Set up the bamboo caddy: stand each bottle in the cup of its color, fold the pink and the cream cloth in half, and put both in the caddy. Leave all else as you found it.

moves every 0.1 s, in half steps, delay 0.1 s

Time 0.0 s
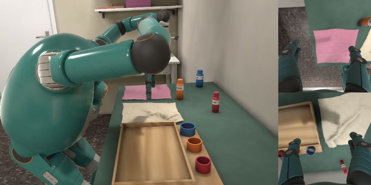C518 R506568460500600501509499600126t500425646i512574647m488574647e505523385 L532561579500600501491501400126t500575645i512426647m488426647e468517614

hold
B499502505
B496508518
B493516536
B490524551
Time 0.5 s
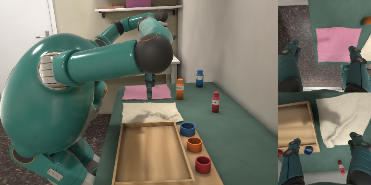C518 R506568467500600501503499600126t500425646i512574647m488574647e508523393 L526561588499600501497501400126t500575645i512426647m488426647e460517620

B488528561
B486529564
B487528563
B489524554
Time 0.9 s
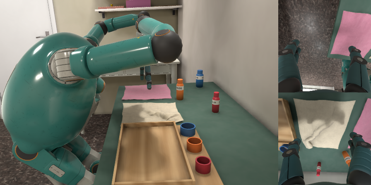C518 R502568498500600500485500599126t500425646i512574647m488574647e519523425 L499561620500600500515500401126t500575645i512426647m488426647e429517639

B491518542
B495511524
hold
hold
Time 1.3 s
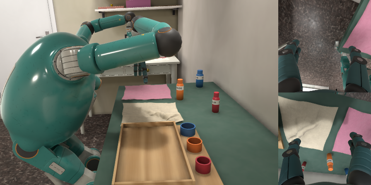C518 R498567511500600500476500597126t500425646i512574647m488574647e521523440 L485561633500600500524500403126t500575645i512426647m488426647e413517645

hold
hold
hold
hold
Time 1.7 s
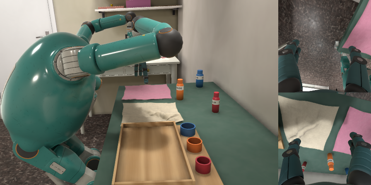C518 R499568510500600501477499597126t500425646i512574647m488574647e521523439 L486561632499600501524501403126t500575645i512426647m488426647e414517645

hold
R518500513503496494500t500502500i500498500m500498500
R538500529505494488500t500511500i500489500m500489500
R559500545509490484500t500512500i500488500m500488500
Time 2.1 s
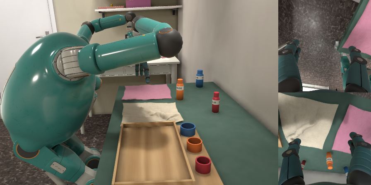C518 R503568513504600503474499597124t500429646i512570647m488570647e522523441 L486561632499600501524501403126t500575645i512426647m488426647e414517645

R575502557510486480500t500510499i500489499m500489499
R582502564512484475500t500507499i500490499m500490499
R584500565513484474500t500506500i500489500m500489500
R584500565514484475500t500506500i500488500m500488500e503506524
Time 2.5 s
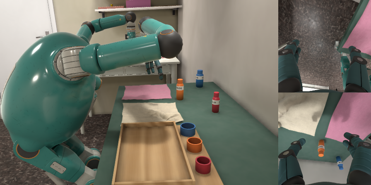C518 R523568529521597513462496592094t500442646i512553647m488553647e523525447 L486561632499600501524501403126t500575645i512426647m488426647e414517645

R584502565514484475500t500506500i500487500m500487500e501502525
R585502567513484474500t500508500i500495500m500495500
R585502567513484474500t500508500i500495500m500495500
R585502567516484474500t500509500
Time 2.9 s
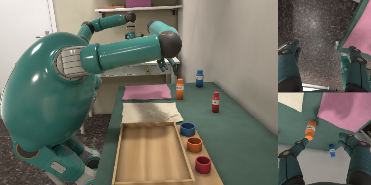C518 R539568541534591524452495587079t500449646i512545647m488545647e523527453 L486561632499600501524501403126t500575645i512426647m488426647e414517645

R584502565516484474500t500499500
R584502565514484475500t500506500i500491499m500491499
R584502565514484475500t500503500i500499500m500499500
R582512564513486477500t500505500e499520531
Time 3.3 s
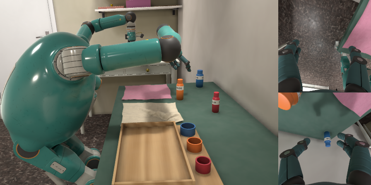C518 R557568556546581537441496581067t500455646i512539646m488539646e524531459 L486561632499600501524501403126t500575645i512426647m488426647e414517645

R575522560513486477500
R563534552510488480500t500501500
R550546543508492485500i500501500m500501500
R536544532507494490500
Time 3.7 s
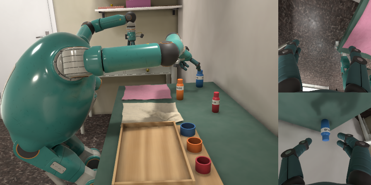C518 R572576567553571546435499576068t500456646i512542647m488542647e523538467 L486561632499600501524501403126t500575645i512426647m488426647e414517645

R522532520504496493500
R510518509503498497500
hold
hold
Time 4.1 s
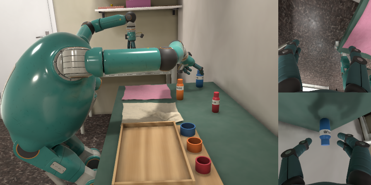C518 R575580570554569549433500574068t500456646i512542646m488542646e522541469 L486561632499600501524501403126t500575645i512426647m488426647e414517645

hold
hold
R510510512t500505500i500495500m500495500
R521522524
R528534531t500505500i500495500m500495500
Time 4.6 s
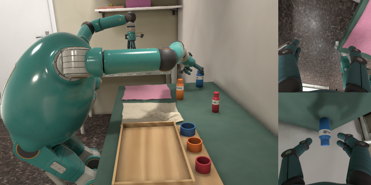C518 R577582573554569549433500574062t500460646i512539647m488539647e521543473 L486561632499600501524501403126t500575645i512426647m488426647e414517645

R531536531t500505500i500495500m500495500
R527532527t500505500i500495500m500495500
R521524519t500505500i500495500m500495500
R510514509t500505500i500495500m500495500
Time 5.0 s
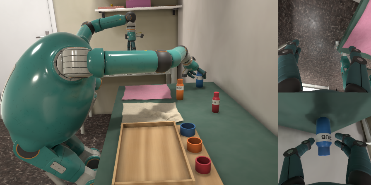C518 R583590579554569549433500574050t500466646i512533647m488533647e518546482 L486561632499600501524501403126t500575645i512426647m488426647e414517645

Rt500505500i500495500m500495500
Rt500505500i500495500m500495500
Rt500505500i500495500m500495500
Rt500506500i500495500m500495500
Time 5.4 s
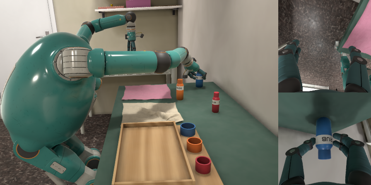C518 R583590579554569549433500574041t500470646i512528647m488528647e518547483 L486561632499600501524501403126t500575645i512426647m488426647e414517645

Rt500501500i500499500m500495500
Rm500495500
Rt500502499m500499500
Rt500509498i500495499m500497499
Rt500515496i500490498m500493498
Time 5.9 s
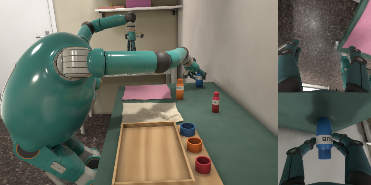C518 R583590579554569549433500574038t500471646i512528647m488525647e518547483 L486561632499600501524501403126t500575645i512426647m488426647e414517645

Rt500518495i500487497m500489497
Rt500516495m500488496
Ri500486496
Rm500488496
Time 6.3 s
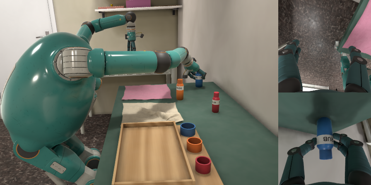C518 R583590579554569549433500574034t500474645i512527647m488524646e518547483 L486561632499600501524501403126t500575645i512426647m488426647e414517645

Rt500512497i500489498m500491498
Rt500504499i500497499m500497499
Rt500499500i500501500m500501500
Rt500498500i500502500m500502500
Rt500497500i500503500m500503500
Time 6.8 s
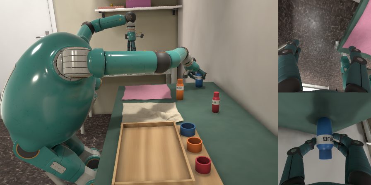C518 R583590579554569549433500574038t500472646i512529647m488526647e518547483 L486561632499600501524501403126t500575645i512426647m488426647e414517645

Rt500496500i500504500m500504500
Rt500495500i500505500m500506500
Ri500502500
hold
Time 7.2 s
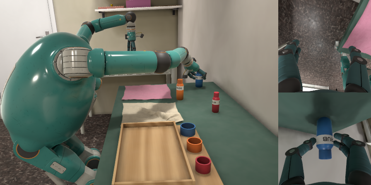C518 R583590579554569549433500574048t500467646i512533647m488531647e518547483 L486561632499600501524501403126t500575645i512426647m488426647e414517645

hold
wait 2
R497500497t500505500i500495500m500495500
R494500495
Rt500505500i500495500m500495500
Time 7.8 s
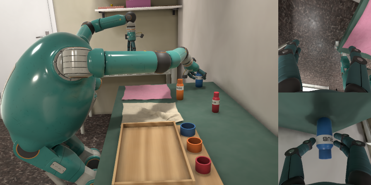C518 R582590578554569549433500574043t500470646i512530647m488529647e518547482 L486561632499600500524501403126t500575645i512426647m488426647e414517645

Rt500506500i500495500m500495500
R500500500t500503500i500495500m500495500
Rt500503499i500498499m500498499
Rt500509497i500494498m500494498
Rt500515495i500490497m500490497
Rt500516495i500488497m500489497
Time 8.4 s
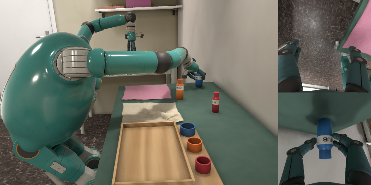C518 R582590578554569549433500574037t500472645i512527646m488527646e518547481 L486561632499600501524501403126t500575645i512426647m488426647e414517645

Rt500516495i500488497m500488497
hold
hold
R497478494
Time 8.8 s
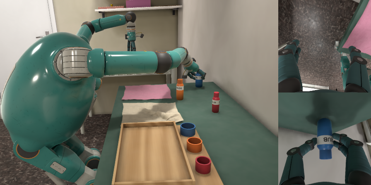C518 R582590578554569549433500574036t500474645i512527646m488526646e518547481 L486561632499600501524501403126t500575645i512426647m488426647e414517645

R497454486
R490436467e518462454
R482436446500498500500e522460428
R475452423
